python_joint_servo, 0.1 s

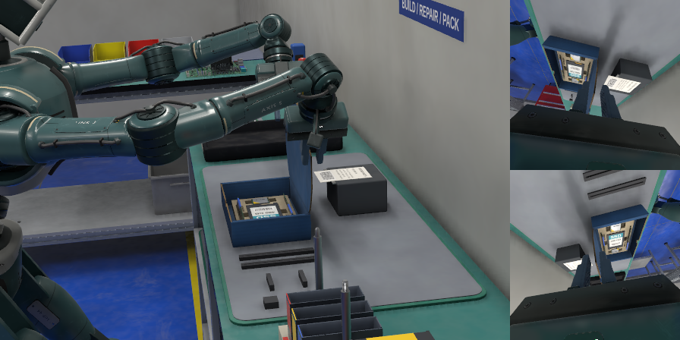R joints 93 30 -77 47 111 -93 -70, 614 -195 198, -1 51 -86, -100 -1 0, 18. L joints 89 24 -67 49 102 -94 -63, 612 140 198, -1 -50 -86, 100 -1 -1, 22. Torso joints 360. Base. Camera 347 -1727 684, 10 95 -31, 99 -12 -6
right.servo_j([1.622, 0.517, -1.336, 0.816, 1.937, -1.623, -1.215])
right.gripper.move(0.018)
left.servo_j([1.554, 0.420, -1.171, 0.855, 1.787, -1.640, -1.097])
left.gripper.move(0.022)
torso.move(0.360)
base.move(0.000, 0.000, 0.000)

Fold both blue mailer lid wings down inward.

right.servo_j([1.597, 0.512, -1.335, 0.841, 1.928, -1.592, -1.200])
right.gripper.move(0.022)
left.servo_j([1.533, 0.410, -1.187, 0.872, 1.785, -1.599, -1.080])
